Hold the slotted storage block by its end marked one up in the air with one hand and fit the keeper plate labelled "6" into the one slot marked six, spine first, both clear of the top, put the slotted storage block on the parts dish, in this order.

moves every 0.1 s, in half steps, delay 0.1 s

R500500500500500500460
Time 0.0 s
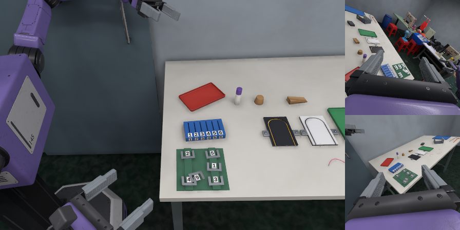C546 R480615307563521575577498436094e378651247 L498593446571519432440465428094e377588500

R509506509496502505460 L508500494500496496500
R521514523491506514461 L522502486500488491500
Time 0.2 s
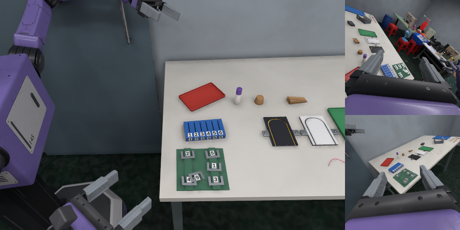C546 R480615307563522574577498436055e378650247 L499593446571518432440465428094e377588500

R538526541485508524500 L541508471500478487500
R552536556480512531500 L557516458500468482500
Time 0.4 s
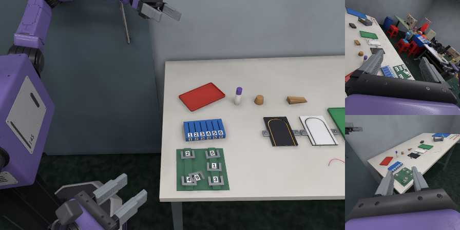C546 R482617310563528572575500434046e381646245 L501593444575516436443467425094e379588499

R561544567476514535500 L565530447500462484500
R564550570474514536500 L567548442504456486500
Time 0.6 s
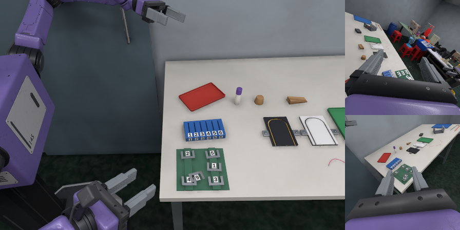C546 R487620315562538568573503432046e387638243 L507595440582512444449470420094e382588498

R564554570474514536500 L561566440506454494500
R562556569474516536500 L556582439510454502500
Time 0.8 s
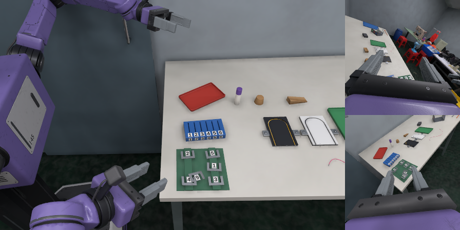C546 R493625321560550563570505429046e395627242 L512600435588511455459472413094e388587496

R561558567472516537500 L546594437510456510500
R561560567472516537500 L539606436512460518500
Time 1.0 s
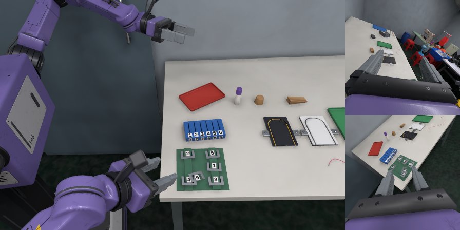C546 R498629326557560556566507425046e404617244 L516607430593514466471474408094e395583491

R558564567474516536500 L529614439513464525500e580430387
R557564565474516536500 L520618444514468531500
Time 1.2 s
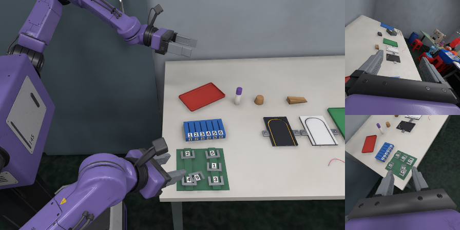C546 R503634331552570549562508422046e413606249 L519616425595521477482476405094e401578483

R553568562475516538500 L513618448514472535500
R552570560475514538500 L505616450514476540500
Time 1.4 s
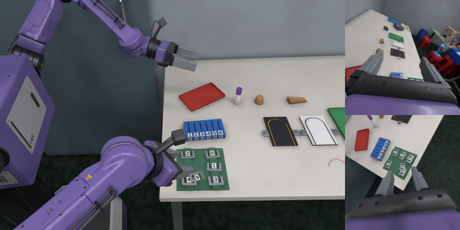C546 R508640337546579541558509419046e422599256 L521626420594530485492478403094e407573473

R550574560475514538500 L498614454515480542500
R547578559474514536500 L492612455514486543500
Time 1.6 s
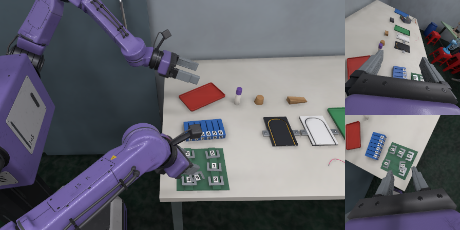C546 R512646341538586534553510416046e431594265 L521635416591541493500482402094e412570462

R542582554474514536500 L486608457513490545500
R538586550474514536500 L480602458511492546500
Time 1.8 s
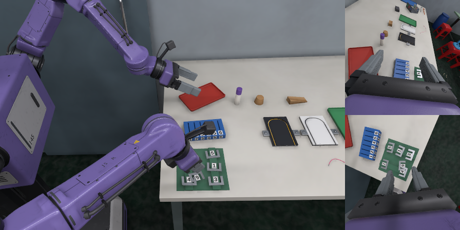C546 R516653346529592526549509413046e438592275 L520644413585552498506486401094e415569454

R532590544474516536500 L477596460509496547500e530508416
R527596538474516536500 L475592461509498547500e533520442
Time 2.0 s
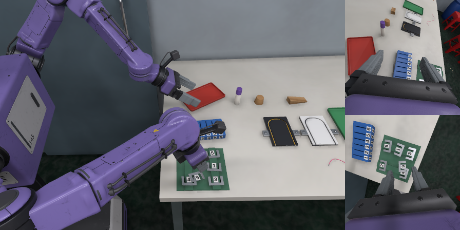C546 R519660349520596518545507411046e445593286 L518652410577563501509490401094e418570446

R516594530474514536500 L470586461507500548500
R507588521474514536500 L467584463506502549500
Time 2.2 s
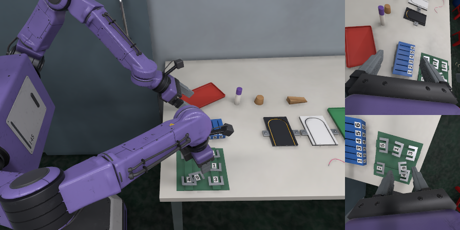C546 R520668352510599510540505408046e450596296 L516660407569573503511494401094e421572443

R499572512477512533500 L466574466504506546500
R497556506482510525500 L469564471504506541500
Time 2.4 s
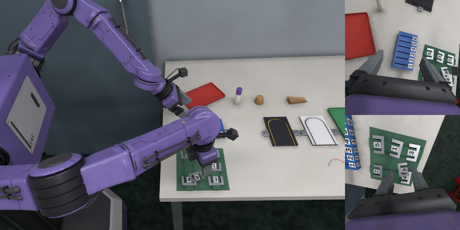C546 R521675353500600502536502407046e454601305 L514666404558581504510497401094e424576443

R496536502488506516500 L472548477502506533500
R496520500 L477536483502506526500
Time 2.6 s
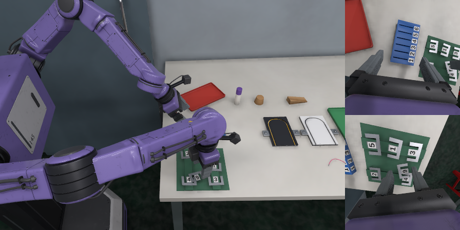C546 R520678354494600498534501406046e455604310 L511671402549587504509499400094e427579443

L484522488500504518500
hold
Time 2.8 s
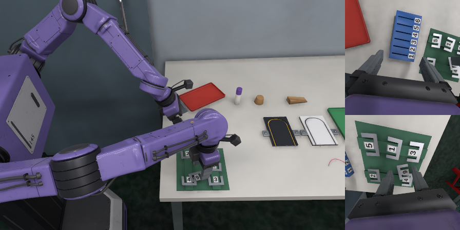C546 R520679353493600497533500406046e455605311 L510673401544590503507500400094e428581443

L496504497
hold
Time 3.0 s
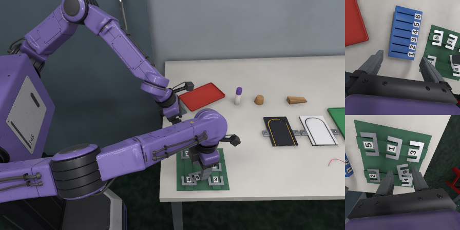C546 R520679353493600497533500406046e455605311 L509674400543590503507500400094e429582443

hold
R500500500501500502494 L501502502
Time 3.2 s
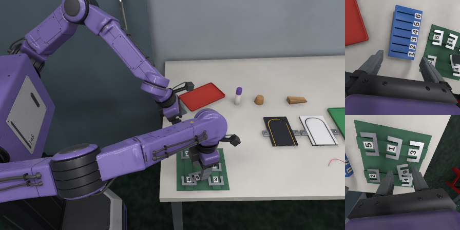C546 R520679353493600497533500406046e455605311 L509674400543590503507500400094e429582444

R500510500 L508518502
R499520498 L515534503
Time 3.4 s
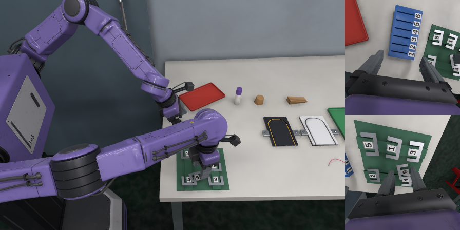C546 R520680353492600498533500406040e455605311 L510674400543590503507500400094e429582444

R499528498 L522544502
R499528498 L522544502
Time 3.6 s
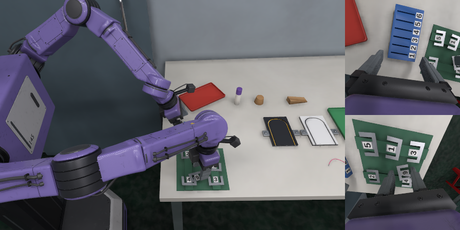C546 R520682353492600498533500406040e456606311 L511678401542591503507500400094e431585443

R499526498 L517536502
R497522499 L512528501
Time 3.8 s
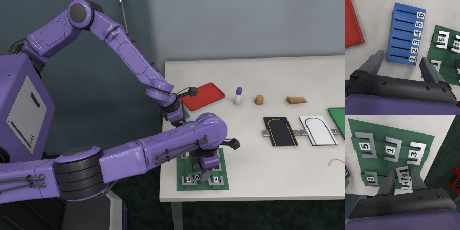C546 R520684353492600498533500406040e456607311 L513681401542591503507500400094e432588442

R497516499 L507518501
R500512500 L507512501
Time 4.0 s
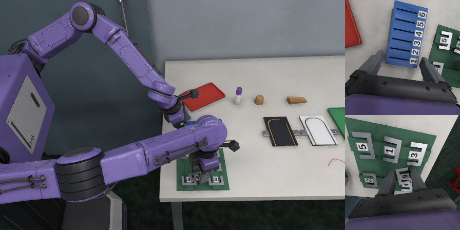C546 R520686353492600498533500406040e456608311 L514683401542591503507500400094e433589442

R500506500
hold
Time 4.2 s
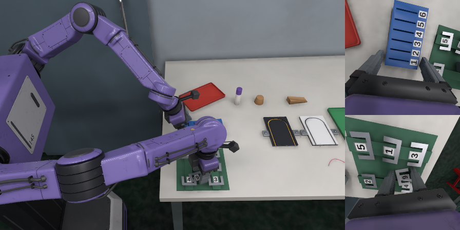C546 R520687353492600498533500406040e456609311 L514684401543590503507500400094e434590442

hold
R498500501498500501460 L500500500500500500460
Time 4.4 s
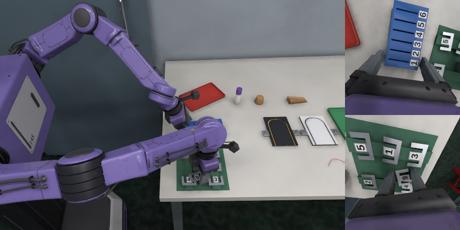C546 R520687353492600498533500406040e456609311 L514684401543590503507500400094e434590442

L499500498500500500460
R500500500 L499500498500500500460
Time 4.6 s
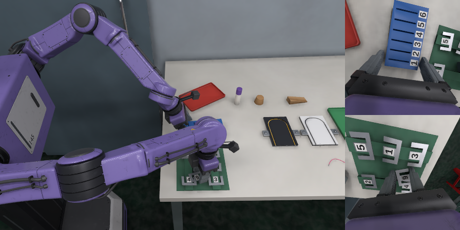C546 R520687353492600497533500406031e456609312 L514684401543590503507500400081e434590442

L500500500500500500490
L500500500500500500490
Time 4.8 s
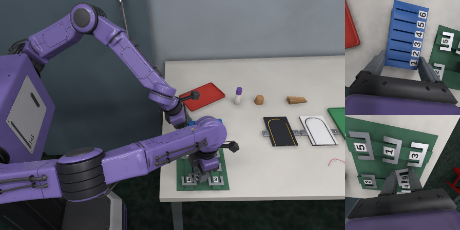C546 R520687353492600497533500406031e456609312 L514684401543590503507500400081e434590442

L500500500500500500490
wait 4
R500488500 L498486501
R496478502 L498472501500502500500
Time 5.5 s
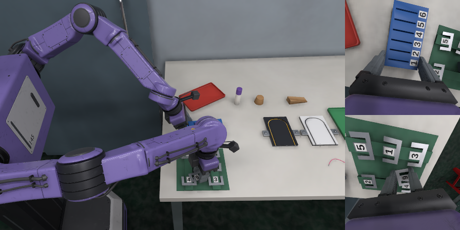C546 R520687353492600497533500406031e456609312 L514684401543590503507500400081e434590442

R482466509503492501500 L497454504499506498500
R462462522505482502500 L494446506499512498500
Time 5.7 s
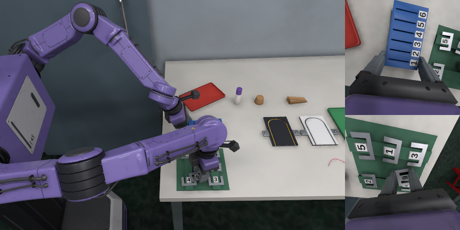C546 R520685353492600497533500406031e456608312 L514683401542591503507500400081e433589442

R437466538505470502500 L490440510501522497500e477468533
R422476548506458503500 L487442514502530499500e475472543
